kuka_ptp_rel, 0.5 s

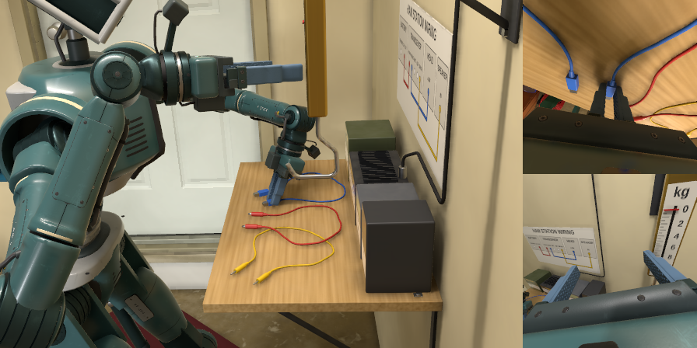R joints 28 69 24 135 -104 63 17, 417 -293 467, 93 37 -7, 37 -91 17, 110. L joints 50 55 -62 107 -91 96 74, 355 236 15, -34 -18 -93, 46 -89 0, 14. Torso joints 415. Base. Camera 468 -1054 655, -10 91 -40, 99 8 -6

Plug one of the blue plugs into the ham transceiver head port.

R: PTP_REL {A1 -0.06, A2 -0.07, A3 0.01, A4 -0.06, A5 -0.02, A6 -0.02, A7 -0.09}
L: PTP_REL {A1 5.16, A2 -3.46, A3 -1.14, A4 -1.72, A5 0.15, A6 8.28, A7 -11.17}
L: GRIP(0.0)
